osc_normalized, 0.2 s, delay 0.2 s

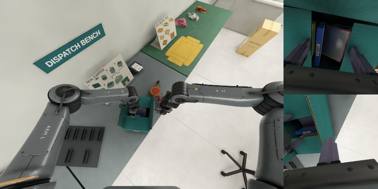R 411 -116 259, 2 18 -98, -14 -97 -18, 0. L 448 58 144, 0 0 -100, 99 -14 0, 94. Base. Head 0 64. Camera 222 0 915, 44 0 -90, 0 -100 0

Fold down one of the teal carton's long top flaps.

[0.004, -0.002, -0.003, 0.000, 0.000, 0.000, 1.00, 0.000, 0.000, 0.000, 0.000, 0.000, 0.000, -1.00, 0.000, 0.000, 0.000, 0.000, 0.000]
